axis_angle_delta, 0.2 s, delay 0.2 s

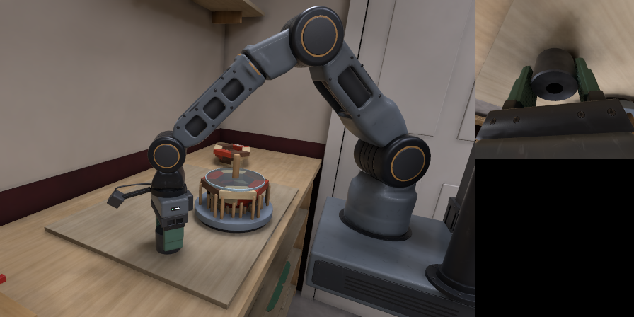R 467 255 41, 0 0 -100, 79 -61 0, 54. Base. Camera 149 664 373, 37 -88 -29, -91 -40 7

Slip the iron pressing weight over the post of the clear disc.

position: -0.5 -1.7 7.2; rotation: 0.14 -0.78 -0.61 0.1; gripper: 4.4
base: 0.0 0.0 0.0
